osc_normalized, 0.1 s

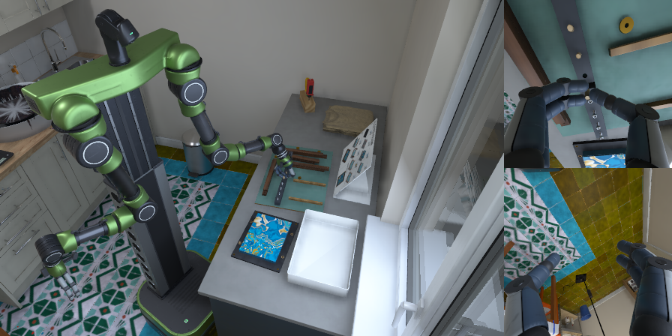R 43 -494 197, 32 -13 -94, 95 0 32, 84, tips 0 -51 146, 12 50 147, -12 50 147. L 286 620 62, 1 0 -100, 100 5 1, 2, tips 0 10 130, 12 -8 130, -12 -10 131. Base. Camera 1065 -599 1443, -47 57 -67, 79 61 -3

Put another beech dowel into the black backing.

[0.000, 0.000, 0.000, 0.000, 0.000, 0.000, -0.34, 0.000, 0.000, 0.000, 0.000, 0.000, 0.000, 0.000, 0.000, 0.000, 0.080, -0.117, 0.014, -0.004, 0.004, -0.116, 0.98, 0.000, 0.000, 0.000, 0.000, 0.000, 0.000, 0.000, 0.000, 0.000, 0.000, 0.000, 0.000]
